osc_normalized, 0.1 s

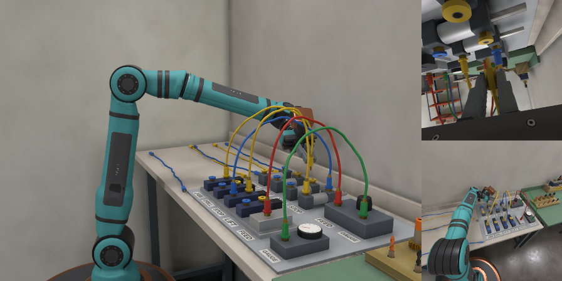R 734 -112 123, 23 -84 -48, 96 27 0, 15. Camera 443 -1340 453, -2 98 -21, 100 1 -2

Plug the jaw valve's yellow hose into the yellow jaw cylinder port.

[0.003, -0.005, -0.008, 0.000, 0.000, 0.000, 1.00]
